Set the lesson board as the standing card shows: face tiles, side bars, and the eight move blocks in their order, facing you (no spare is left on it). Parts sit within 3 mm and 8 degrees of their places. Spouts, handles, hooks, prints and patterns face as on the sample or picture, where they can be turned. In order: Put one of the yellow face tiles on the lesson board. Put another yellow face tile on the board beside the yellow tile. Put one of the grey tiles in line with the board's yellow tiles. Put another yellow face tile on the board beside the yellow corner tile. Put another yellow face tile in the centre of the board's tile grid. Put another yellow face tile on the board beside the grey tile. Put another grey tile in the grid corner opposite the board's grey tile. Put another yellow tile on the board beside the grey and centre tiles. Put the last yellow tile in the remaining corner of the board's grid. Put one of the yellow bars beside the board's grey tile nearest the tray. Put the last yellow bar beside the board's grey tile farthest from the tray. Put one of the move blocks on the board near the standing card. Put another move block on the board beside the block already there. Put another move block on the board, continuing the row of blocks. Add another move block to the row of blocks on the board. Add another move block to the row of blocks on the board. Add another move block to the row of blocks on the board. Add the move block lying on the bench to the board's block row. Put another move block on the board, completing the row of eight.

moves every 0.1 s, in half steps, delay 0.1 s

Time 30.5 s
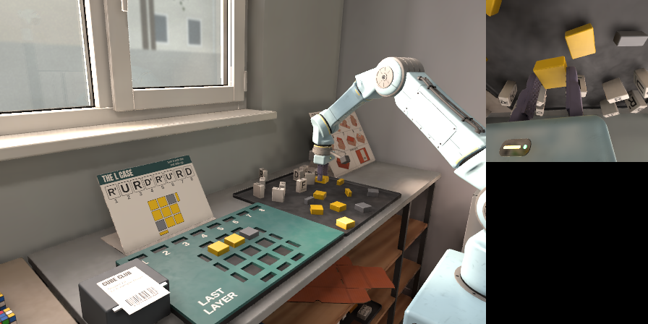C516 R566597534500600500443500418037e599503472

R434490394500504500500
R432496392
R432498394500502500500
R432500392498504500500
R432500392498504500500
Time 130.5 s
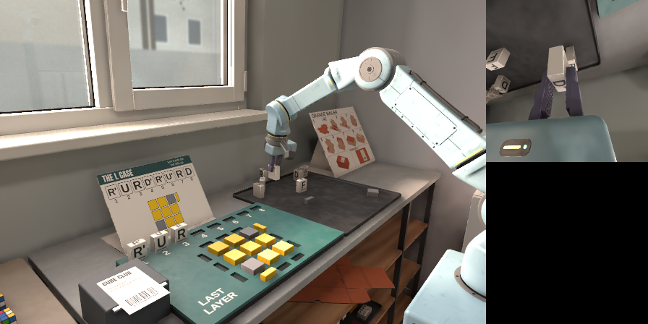C516 R520585515491598515413500451018e579502455

R423500412500554500500
R421500411498554500500
R421500411498556500500
R421502411500556500500
R423502410500554500500
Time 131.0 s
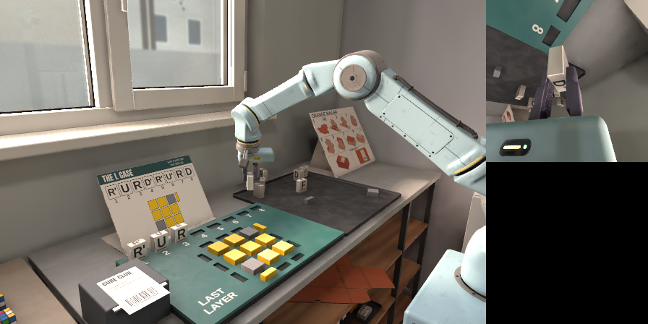C516 R498585490500599517400500500018e561506437

R423502410500554500500
R423506412500554500500
R423510412500552500500
R425518416500552500500
R428526420500550500500
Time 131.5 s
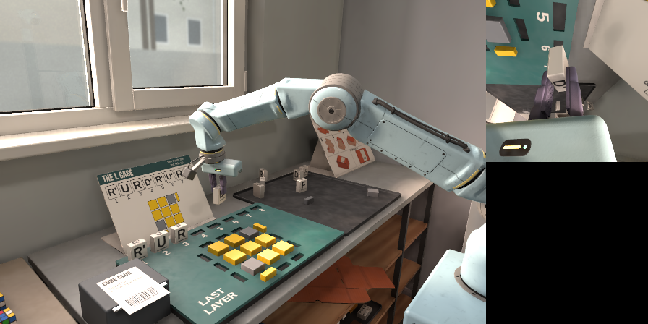C516 R479586468508598516410501545018e549518426

R444542435500538500500
R461556454500526500500
R479552479500514502500
R492538494
R500518500
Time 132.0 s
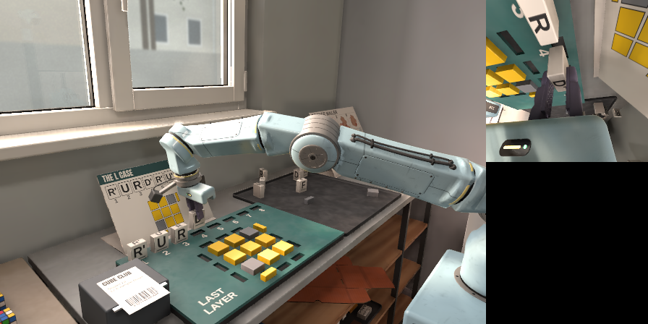C516 R468599454512598513426500567018e539540421

R500506502
hold
hold
R502502500502500498500
R502506500504500498500
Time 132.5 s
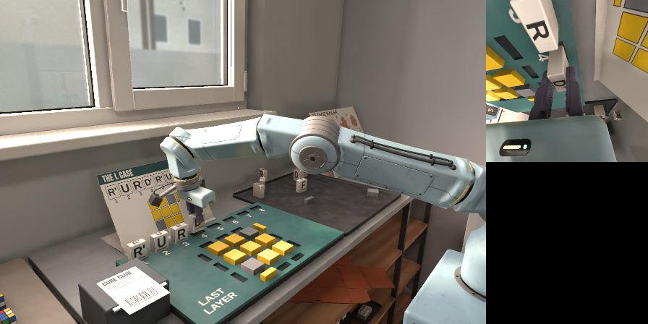C516 R468600455512598513426500567018e539540421

R502512498
R500516500
R500514500
R500510500
hold
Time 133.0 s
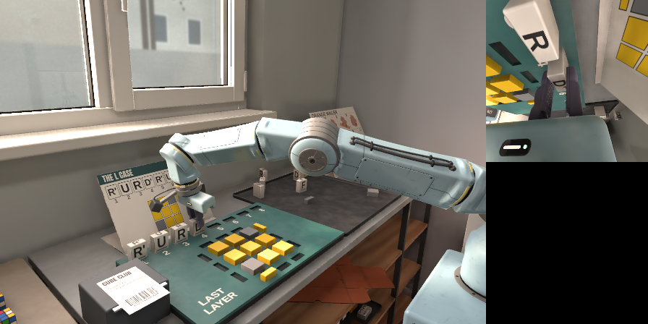C516 R469603454513598515426500567018e538541420

hold
hold
R500502500500500500510
R500502500500500500505
hold
hold
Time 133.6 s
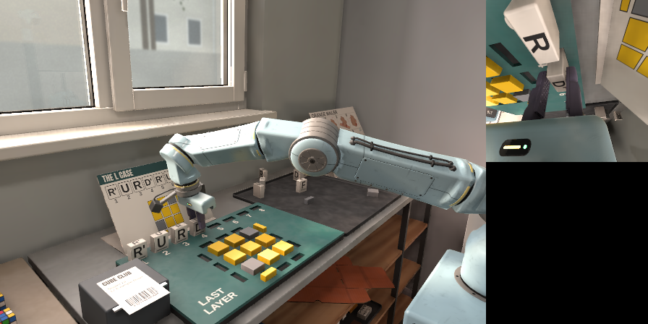C516 R469604454513598515426500567023e538541420

hold
hold
R500488502
R500472504
R503450510500496500500
R511440523500490500500
